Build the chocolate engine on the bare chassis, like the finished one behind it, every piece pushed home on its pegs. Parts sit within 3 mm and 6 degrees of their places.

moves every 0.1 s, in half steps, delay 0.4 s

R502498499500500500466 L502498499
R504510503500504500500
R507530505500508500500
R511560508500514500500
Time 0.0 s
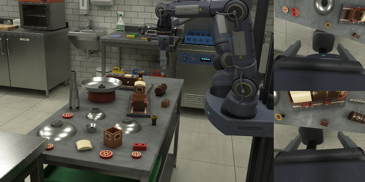C518 R539604673500600500504500600110e606515699 L529580596500600500504500600110e596514556

R513590513500522500500
R518608518501528502500
R518612518501530502500
R520612517500530500500
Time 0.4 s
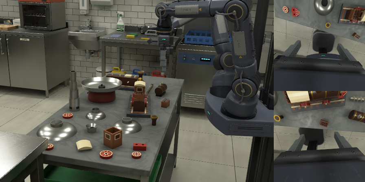C518 R539608674500600500508500600081e605515699 L529580596500600500504500600110e596514556

R518612518500530500500
R514590515499524503500
R513566512499516503500
R509534504501510502500
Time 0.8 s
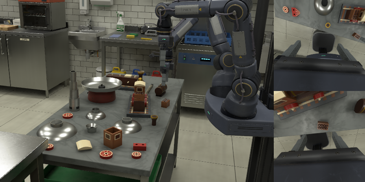C518 R543632677500600500528500596076e596518698 L529580596500600500504500600110e596514556

R505512502
R502500499500500500500
hold
hold
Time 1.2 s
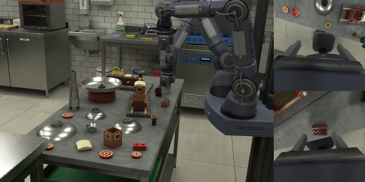C518 R545650680500600500543500590076e583523697 L529580596500600500504500600110e596514556

R500512500
R500534500
R500548500
R500552500500500500460
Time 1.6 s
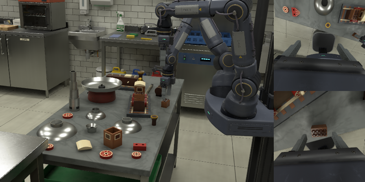C518 R545651680500600500544500590076e581524696 L529580596500600500504500600110e596514556

R502536499500500500460
R502516499500500500460
R502502499
hold
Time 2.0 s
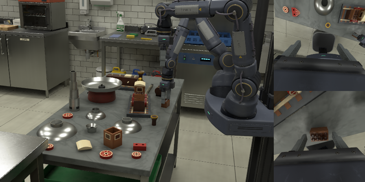C518 R545658680500600500544500590076e575528694 L529580596500600500504500600110e596514556

R503498501500500500460
R500498500500500500460
R500498500500500500490
R502498499500500500490
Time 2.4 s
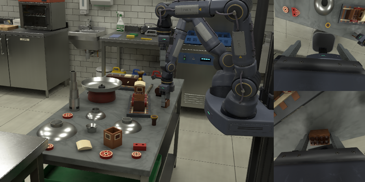C518 R545662680500600500544500590056e571531693 L529580596500600500504500600110e596514556

R502498499500500500490
hold
hold
hold
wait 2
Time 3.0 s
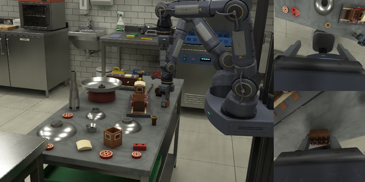C518 R545662680500600500544500590052e571531693 L529580596500600500504500600110e596514556

R504498500
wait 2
R502494499
R500478500
R498458505
R488436524500498500500
R476420546500496500500
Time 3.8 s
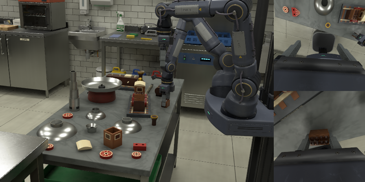C518 R545662680500600500544500590052e571531693 L529580596500600500504500600110e596514556

R467412559500494500500
R463410568500492500500
R458418580500492500500
R454434586500494500500
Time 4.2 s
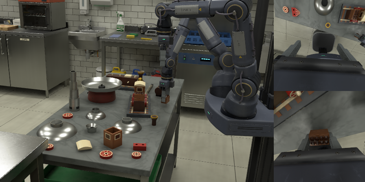C518 R544654683500600500543500590052e578526697 L529580596500600500504500600110e596514556

R449450593500494500500
R443466600503492501500
R442482603503492501500
R442492603500492500500
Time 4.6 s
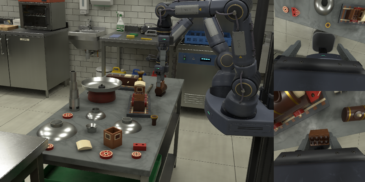C518 R536635697500600500538500592052e591522704 L529580596500600500504500600110e596514556

R442500603500494500500
R442504606501494502500
R442508606501492502500
R442512603503492501500
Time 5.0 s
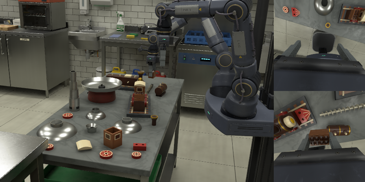C518 R524628719500600500533500594052e588526709 L529580596500600500504500600110e596514556

R444520598503494501500
R448526592501494502500
R466530562
R483530533 L504500498
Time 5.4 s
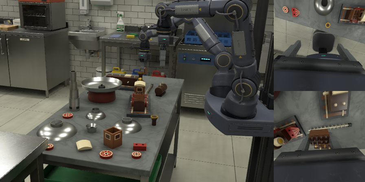C518 R511629742501600499528501596052e578538717 L529580596500600500504500600110e596514556

R494516510
hold
hold
hold
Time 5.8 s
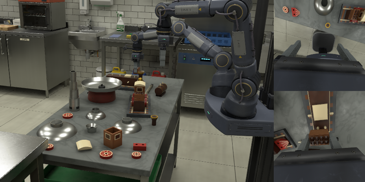C518 R500635760501600499524501597052e567558724 L529580596500600500504500600110e597514556

hold
hold
R501496497
hold
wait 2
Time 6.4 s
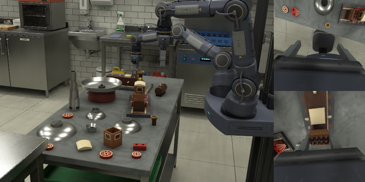C518 R499637762500600499524500597052e566560724 L529580596500600500504500600110e597514556

R501500497502498499500
R501506497
R501510497
R501512497
R501516497
R503520496
R503526496
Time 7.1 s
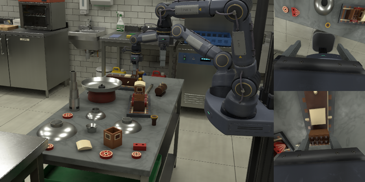C518 R499638762501600500523500597052e565561724 L529580596500600500504500600110e597514556

R503530496
R503526496
hold
hold
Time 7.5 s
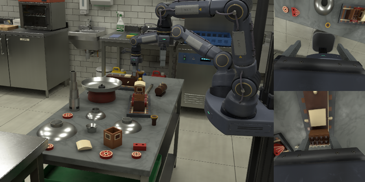C518 R499641762500600501523499597052e565562724 L529580596500600500504500600110e596514556

R503508496
R503496496
R503492496
hold
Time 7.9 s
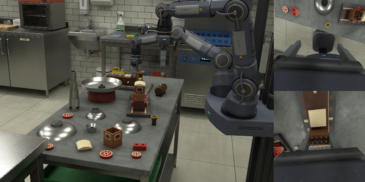C518 R499642762500600500523500597052e564563724 L530580596500600500504500600110e596514556

hold
hold
R503494496500500500513
R503496496
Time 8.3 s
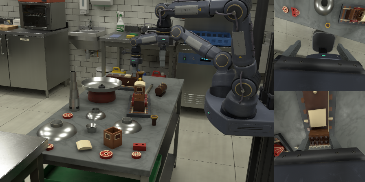C518 R499642762501600500523500597052e564563724 L529580596500600500504500600110e596514556

hold
hold
hold
hold
hold
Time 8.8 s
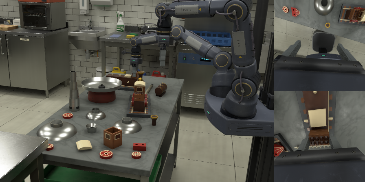C518 R499642762501600500523499597052e564562724 L529580596500600500504500600110e597514556

hold
hold
hold
hold
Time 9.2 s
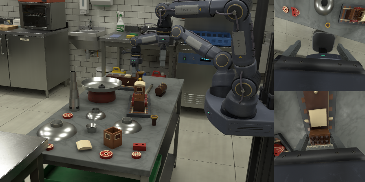C518 R499641762501600500523500597065e564562724 L529580596500600500504500600110e597514556

R504500498
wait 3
R502476499
R501454497500498500500
R496438484501490497500
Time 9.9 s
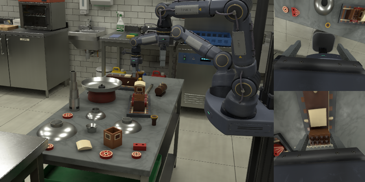C518 R499642762501600500523500597065e565562724 L529580596500600500504500600110e596514556

R492436466499478494500
R482448437498458487500
R471462412500442482500
R465478395502434481500
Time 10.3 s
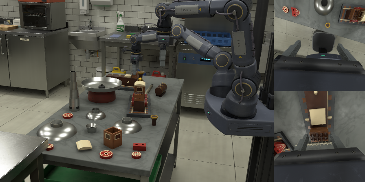C518 R499636762501600500522500598065e565561724 L529580596500600500504500600110e596514556

R463488391503430480500
R465496399506434481500
R465498405508438485500
R473498424508452489500
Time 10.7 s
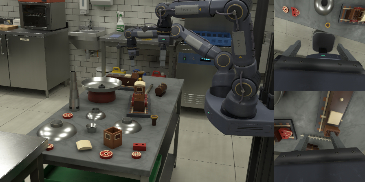C518 R493626747511599502488499599065e560559717 L529580596500600500504500600110e596514556

R483498448505468493500
R494500474503484496500
hold
R503500501500500500500
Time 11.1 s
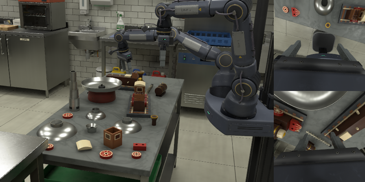C518 R485625726520597514443500582065e551563702 L529580596500600500504500600110e597514556

hold
hold
R504498498 B500500501
B500500507
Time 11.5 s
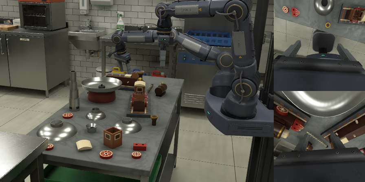C518 R483625721521596518435500576065e549564697 L529580596500600500504500600110e597514556

B500499518
B500499532
B500498545
B499498554
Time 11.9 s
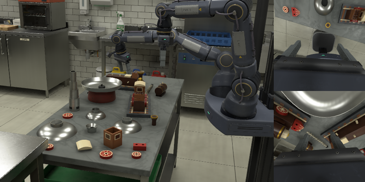C518 R483625721521596518434500576065e549564697 L529580596500600500503500600110e597514556

B499497563
B499497569
B500497574
B500497575
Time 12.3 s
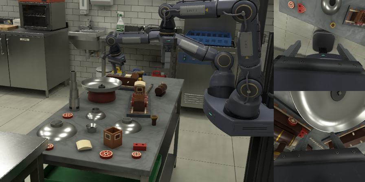C518 R473625704519596520427500568065e542564689 L533580584500600500492500600110e603514553

B500497575
B499498570
B499498565
B499498555
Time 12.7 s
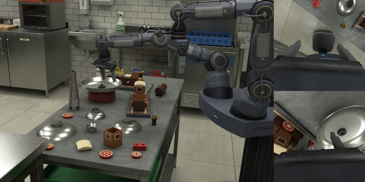C518 R460625669514596524414500551065e531564670 L544580565500600500472500596110e618514548

B500498547
B500498535
B500499522
hold
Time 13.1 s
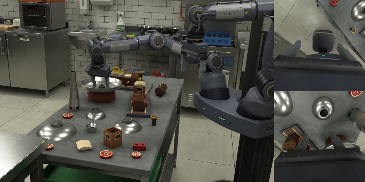C518 R455625633509596526405500533065e524564647 L558580548500600500453500588110e634514547

hold
hold
R503498501
hold
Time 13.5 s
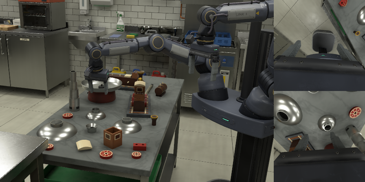C518 R455626617506596527403500524065e522564635 L565580541500600500445500583110e643514548

hold
R507500483504488500500
R511504461506474499500
R518510430511458499500
R522512410516442501500
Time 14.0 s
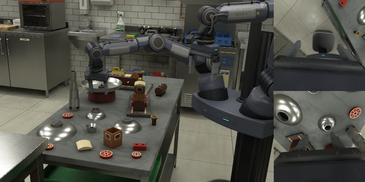C518 R455625617506596527403500524065e522564635 L565580541500600500445500584110e643514548

R525514395519434502500
R524512392520432503500
R523514385520430508500
R523514385519430511500
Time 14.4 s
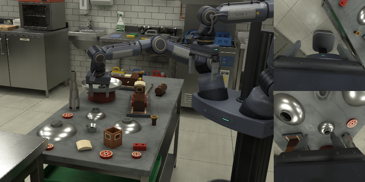C518 R457627606500594534400500500065e524565629 L565580541500600500445500584110e643514548

R522512388515432512500
R521512386513432513500
R520514385512432514500
R521516377511430517500
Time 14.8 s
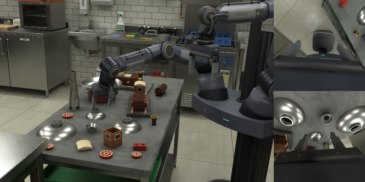C518 R461630582476588541413500450065e531569612 L565580541500600500445500584110e643514548

R521528382507432519500
R520546389505436518500
R516572409501448515500
R511586438498464510500
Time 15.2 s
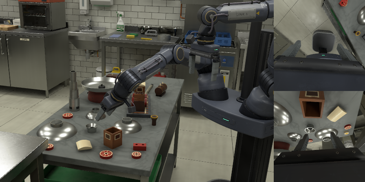C518 R466634556448580531450501414065e541570601 L565580541500600500445500584110e643514548

R507578470498480505500
R504556489
R500530500498498501500
hold
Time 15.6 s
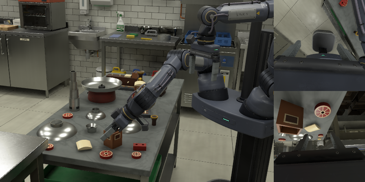C518 R470646534431572507490501400065e548575593 L565580541500600500445500584110e643514548

R500498504
hold
hold
hold
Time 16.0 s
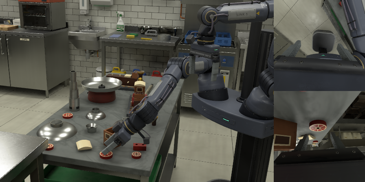C518 R470656531429571502497500400065e549583591 L565580541500600500445500584110e643514548

R500498504
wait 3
R500510504
R500522504
R502528504
R501526502500500500460
R501516502500500500460
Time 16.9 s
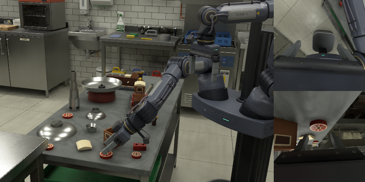C518 R470656531429571502497500400065e549583591 L565580541500600500445500584110e643514548

R504506503500500500460
R503498501500500500460
R501498502500500500490
R501498502500500500490
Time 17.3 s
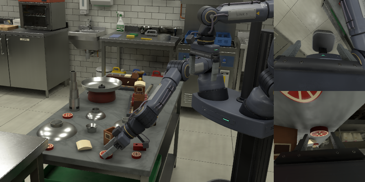C518 R470662531429571502497500400065e549587591 L565580541500600500445500584110e643514548

R501498502500500500490
R501498502500500500490
R502498504
hold
